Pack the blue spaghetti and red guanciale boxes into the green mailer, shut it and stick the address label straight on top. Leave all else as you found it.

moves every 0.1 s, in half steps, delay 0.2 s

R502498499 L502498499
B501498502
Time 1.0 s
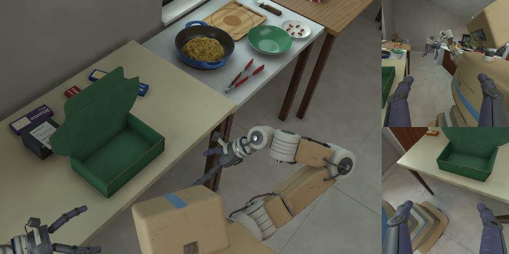C549 R531779451433575504524517596126t500426646i500574647e628753444 L455761385592507539539477411126t500575646i500426647e395756295

L500498497 B504491506
R502498499 B509482512
B514473519
B517465524
B521458529
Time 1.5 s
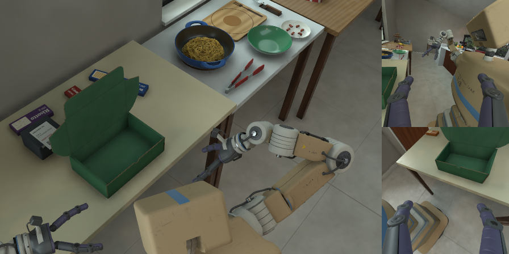C549 R530779458434575501520516596126t500426646i500574647e627752455 L457761390590507542543477413126t500575646i500426647e400756299

B524453533
B528447538
B530443540
B530442541
B531440543
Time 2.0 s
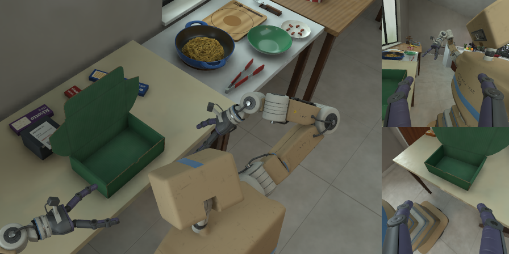C549 R527779487434575493508517598126t500426646i500574647e624752496 L463761410584507554554477419126t500575646i500426647e419756311

B530442541
B530442540
B529445539
B527449536
B522456531
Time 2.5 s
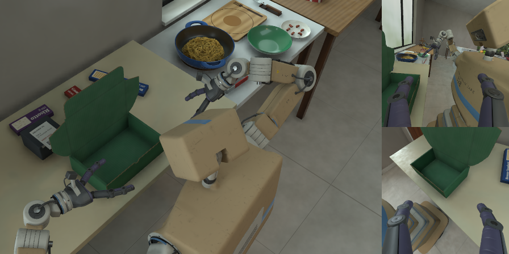C549 R518779520436575482492517598126t500426646i500574647e612752544 L467761433574507566566477429126t500575646i500426647e439756329

B519461527
B515469521
B511478515
B507486510
hold
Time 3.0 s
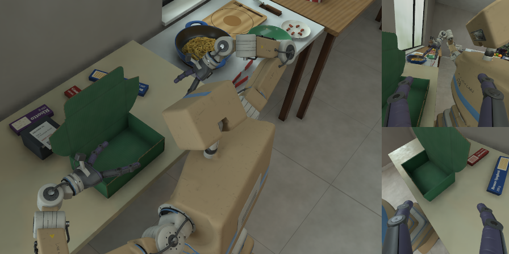C549 R510779539438575476482517597126t500426646i500574647e602752571 L468761448568507573572477435126t500575646i500426647e450756341

hold
R500496497497502500500t500501500i500499500
R491500507484510500500t500512500i500488500
R481502515470520501500
R470500521454530500500t500511499i500489499
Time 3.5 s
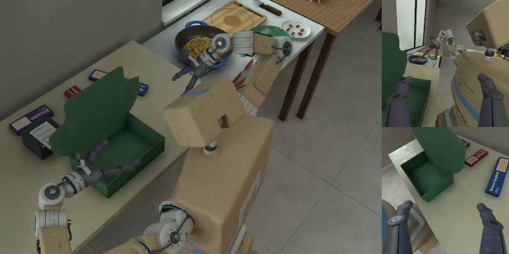C549 R509779540437574474485522597124t500429647i500570647e600754574 L468761448567507573573477435126t500575646i500426647e450756342

R466500524445536498500t500507499i500490499
R464502528439538494500t500506500i500489500
R464502531439538490500t500505500i500488500
R462502533439534487500t500506500i500495500
R460502534439532484500t500507500i500495500
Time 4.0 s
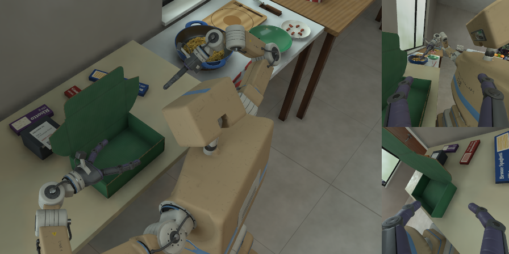C549 R498780547430559460516567572091t500444646i500552647e592770581 L468761449567507573573477435126t500575646i500426647e450756342

R458502533440532481500t500508500i500496500
R459502535441530480500t500498500i500495500
R457504536441528477500t500507501i500482499
R453506534445526475500t500502500i500499500
R446508535444528468500t500504500
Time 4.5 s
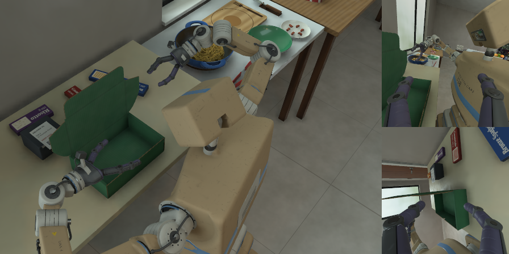C549 R485781558428547449549587510070t500452647i500539646e593762580 L468761449567507573573477435126t500575646i500426647e450756341

R445508533446530464500t500501499
R447508529451530460500t500501500
R445508528453532456500
R446510525457534452500
R450512521463538450500
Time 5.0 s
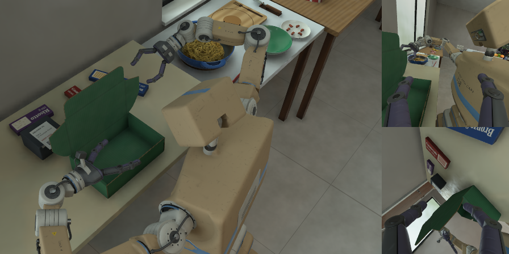C549 R471784566430548447571559461073t500454646i500545647e577748580 L468761449567507573573477435126t500575646i500426647e450756341

R458514521469542451500
R460514521473546450500
R466516522482550451500
R470516521488554453500
R475518523491558456500
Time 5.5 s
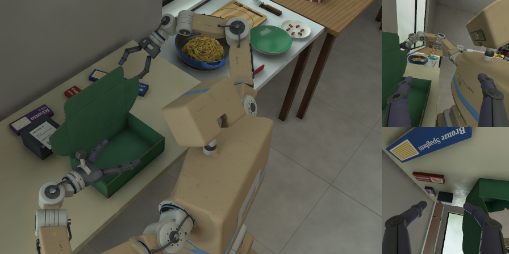C549 R459790574439569460559505419073t500454646i500545647e559739577 L468761449567507573573477435126t500575646i500426647e450756341

R477522526495562458500
R483524526502562463500
R487524528505564468500
R489524529506556475500
R490522526506548482500e444516488
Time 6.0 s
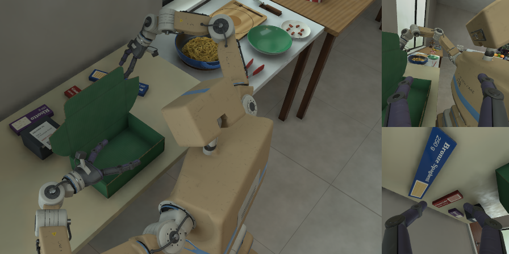C549 R453797581451586488509491401074t500455646i500545647e543732568 L468761448568507573573477435126t500575646i500426647e450756341

R490520526509544485500e440550504
R491524525509536488500e437572511
R495528519507526492500e443580512
R505528516503520495500e456578512
R512518509501510494500e474544503
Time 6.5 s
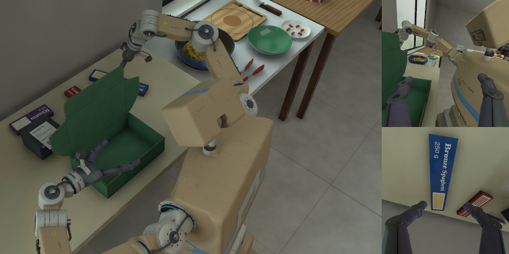C549 R450804589461592510472499404074t500455646i500545647e529745569 L467761448567507574573477435126t500575646i500426647e450756341

Re486512496
hold
R500498497
R499506498
R495524504501500502500e486524501
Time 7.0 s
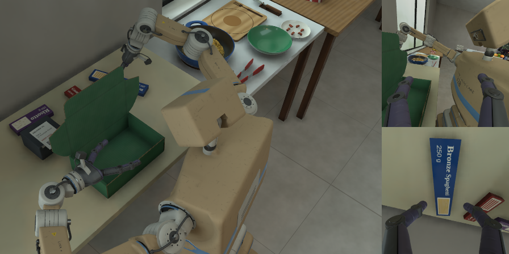C549 R451807590464593512468500405074t500455646i500545647e526750570 L468761448568507573573477435126t500575646i500426647e450756341

R495524504
hold
hold
hold
hold
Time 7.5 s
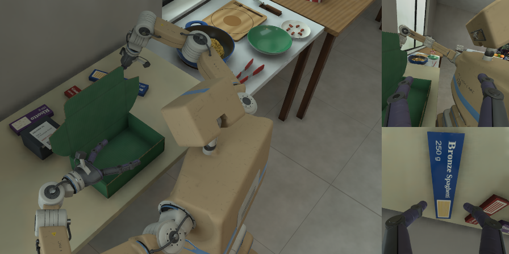C549 R450811591464592512468500405074t500455646i500545647e526754571 L468761448568507573573477435126t500575646i500426647e450756341

hold
R504496499
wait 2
R500516503501500504500
R497536505502500506500
R494548505502500506500
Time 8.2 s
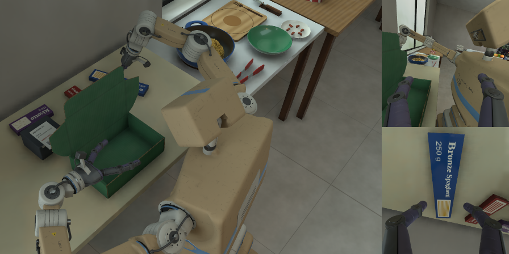C549 R450812591463592513468500405074t500455646i500545647e527755572 L468761448568507573573477435126t500575646i500426647e450756341

R494548505502500506500
R494542502
R495532504
R497514500
R502502499
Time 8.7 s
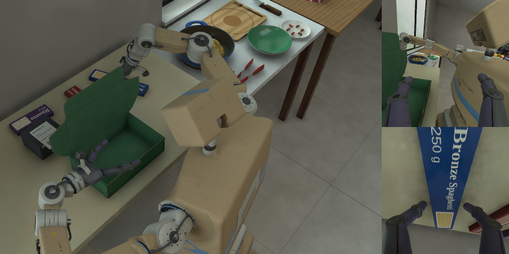C549 R447824593460591514468500405074t500455646i500545647e529758574 L468761448567507573573477435126t500575646i500426647e450756341

hold
Rt500505500i500495500
hold
Ri500495500
Rt500505500i500495500
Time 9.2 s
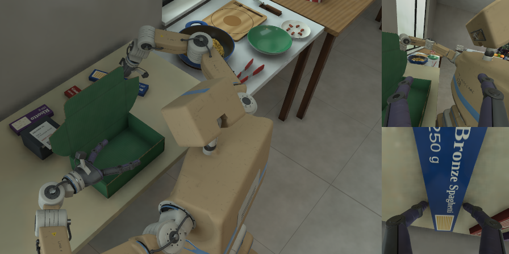C549 R447825593460590514468500405067t500458646i500542647e529758574 L468761448568507573573477435126t500575646i500426647e450756341

Rt500505500i500495500
Rt500505500i500495500
Rt500505500i500495500
Rt500500499i500495500
Rt500503499
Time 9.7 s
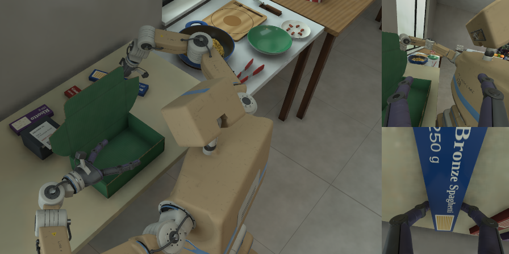C549 R447825593460590514468500405053t500465646i500534646e529758574 L468761448568507573573477435126t500575646i500426647e450756341

Rt500509498i500488498
Rt500515497i500481495
Rt500516497i500478495
Rt500516497i500478495
Rt500516497
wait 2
R502474499e494476489
R504450499e499458486
R520434497500498500500e514452492
R541430491500496500500e534454501
